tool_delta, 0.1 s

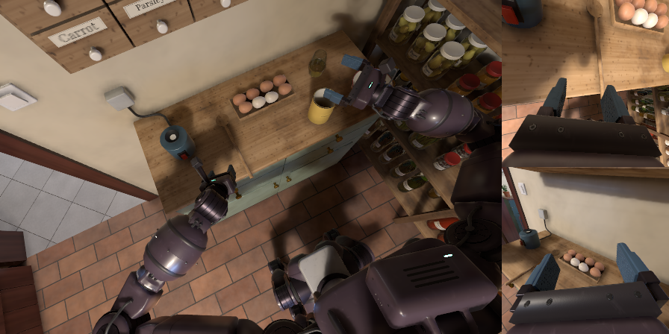R 208 534 433, -85 1 52, 50 -27 82, 94. L -139 709 209, 2 71 71, 95 -23 21, 58. Camera 810, -6 95 31, 100 6 0

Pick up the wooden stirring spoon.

R448512486492499510500 L505534517519503499500
